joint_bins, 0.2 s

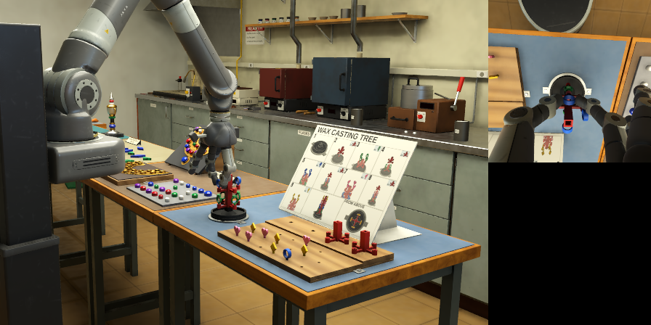R joints -11 31 -14 118 8 38 -104, 536 -2 109, 2 3 -100, 21 98 4, 21, tips 0 -24 176, 30 116 165, 0 20 178, -30 116 164. Torso joints 832. Base. Camera -616 -1223 480, 71 68 -19, 70 -72 1

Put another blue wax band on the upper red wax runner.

128 127 128 128 127 129 128 42 128 126 128 128 128 128 128 130 128 128 128 128 128 128 128 128
